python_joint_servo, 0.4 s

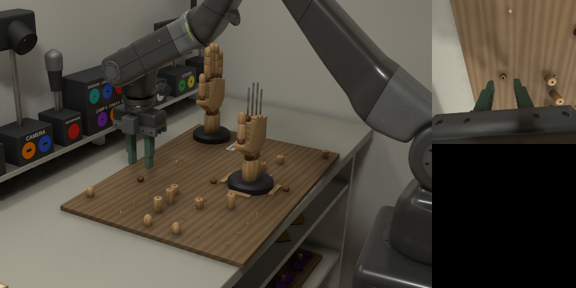R joints 0 58 62 0 61 -87, 687 -66 64, -1 0 -100, -100 6 1, 34. Torso joints 480. Base. Camera 55 940 585, 38 -85 -38, -91 -42 3
arm.servo_j([0.002, 1.012, 1.076, 0.000, 1.058, -1.514])
arm.gripper.move(0.034)
torso.move(0.480)
base.move(0.000, 0.000, 0.000)

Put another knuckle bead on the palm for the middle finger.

arm.servo_j([0.000, 1.033, 1.077, -0.002, 1.028, -1.510])
